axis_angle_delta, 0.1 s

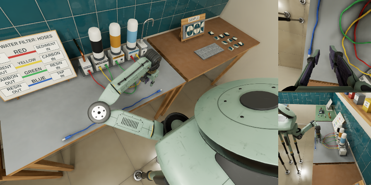R 569 -110 940, 5 -16 -99, 96 29 0, 30. Base. Camera 195 289 1616, 42 -36 -83, -52 -84 11

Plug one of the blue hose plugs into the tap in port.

position: -3.3 -3.0 -0.1; rotation: -0.07 0.04 -1.00 9.0
base: 0.0 0.0 0.0
